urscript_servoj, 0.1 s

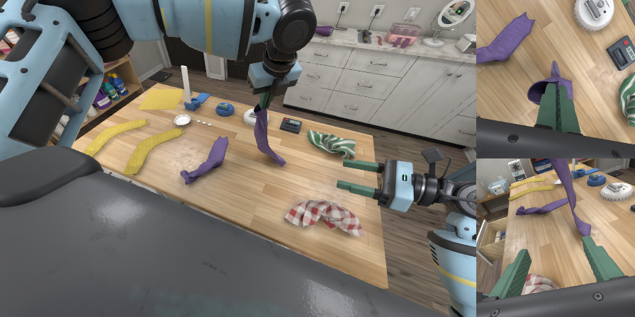R joints 37 27 -7 110 -88 79 -48, 464 -142 1017, 17 92 -34, 98 -18 -2, 68. L joints 130 20 -106 87 95 -86 -74, 553 115 1106, 23 17 -96, 66 -75 3, 2. Torso joints 472. Base. Head 22 52. Camera 138 28 1385, 57 23 -79, 38 -93 0
servoj([0.6493, 0.4798, -0.1249, 1.9126, -1.5399, 1.3842, -0.8361]) # right
rq_move(97) # right
servoj([2.2726, 0.3500, -1.8523, 1.5183, 1.6580, -1.5076, -1.2960]) # left
rq_move(249) # left
set_torso([0.472])
set_base([0.000, 0.000, 0.0000])
set_head([0.3845, 0.9068])

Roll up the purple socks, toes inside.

servoj([0.6546, 0.4809, -0.1235, 1.9179, -1.5392, 1.3851, -0.8304]) # right
servoj([2.3191, 0.2782, -1.8558, 1.4206, 1.6592, -1.5125, -1.4062]) # left
rq_move(253) # left
set_torso([0.471])
